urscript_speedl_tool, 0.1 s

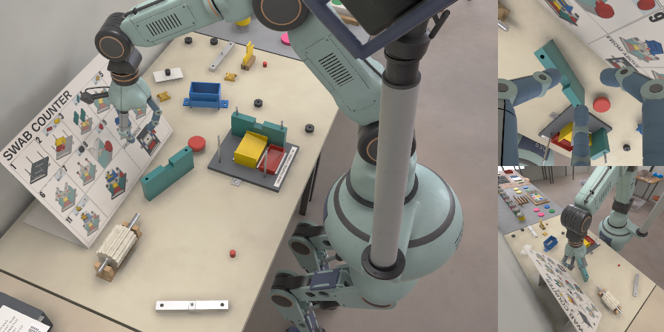R -252 834 806, -1 100 -4, 20 4 98, 47, tips 0 -32 146, 27 16 146, -27 16 146. Base. Camera 1013, 2 77 64, 100 -2 0

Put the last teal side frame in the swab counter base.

speedl(in_tool([-0.040, -0.003, 0.041, 0.00, -0.02, -0.44]), a=5)
rq_move(170)
set_thumb([0.000, 0.000, 0.000])
set_index([0.000, 0.000, 0.000])
set_middle([0.000, 0.000, 0.000])
set_base([0.000, 0.000, 0.00])
